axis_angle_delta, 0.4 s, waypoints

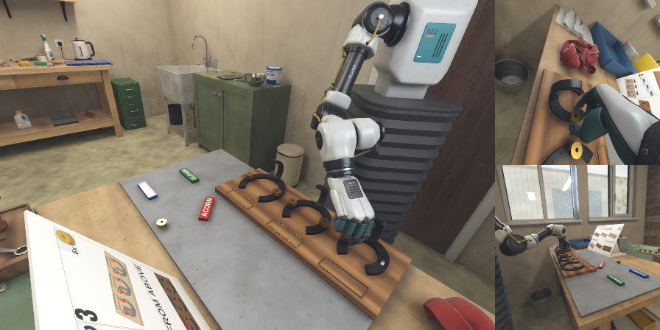R 526 -305 54, 0 0 -100, 93 36 0, 15, tips 13 25 123, 17 66 125, 6 45 69, -10 42 62, -22 41 56. Base. Camera 928 -525 447, -87 -4 -50, -7 100 5

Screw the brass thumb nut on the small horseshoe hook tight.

position: 0.0 0.0 0.0; gripper: 0.2; thumb: -1.2 1.0 0.0; index: 1.3 -1.0 0.0; middle: 0.0 0.0 0.0; ring: 0.0 0.0 0.0; little: 0.1 0.0 -0.1
base: 0.0 0.0 0.0
